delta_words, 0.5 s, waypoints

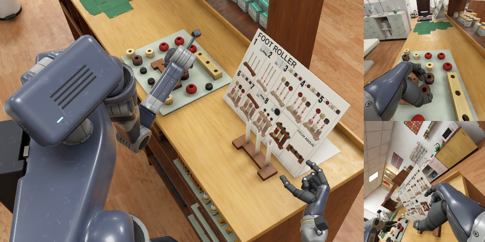R 225 950 557, -49 0 87, 87 0 49, 50, tips 15 3 124, 15 91 125, 6 44 75, -10 40 66, -21 39 60. L -92 1034 1117, 33 86 38, 76 0 -65, 43, tips 15 -19 124, 24 -76 125, 6 -77 125, -10 -40 66, -21 -39 59. Base. Camera 1972, -8 78 62, 100 10 0

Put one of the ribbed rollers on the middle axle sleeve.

R right 0m500500500r500500500l501500499 L left 14 down 4 ccw 1 open 4t500504501i500499501m500499501r500500500l500500500 B500500500
